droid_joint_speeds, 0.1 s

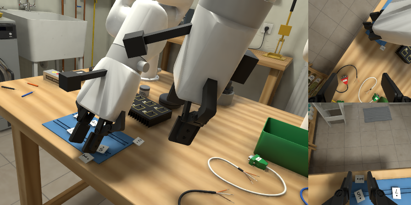R joints 68 36 -36 119 4 6 38, 589 -33 56, 51 -1 -86, -1 -100 0, 33. L joints -1 14 21 114 11 50 -39, 545 127 160, -2 -24 -97, -77 -61 17, 89. Camera 819 267 304, -75 -52 -40, -61 77 15

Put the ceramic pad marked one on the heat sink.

[-0.12, 0.15, 0.12, 0.01, 0.04, -0.16, -0.01, 0.63, 0.00, 0.00, 0.00, 0.00, 0.00, 0.00, 0.00, 0.00]
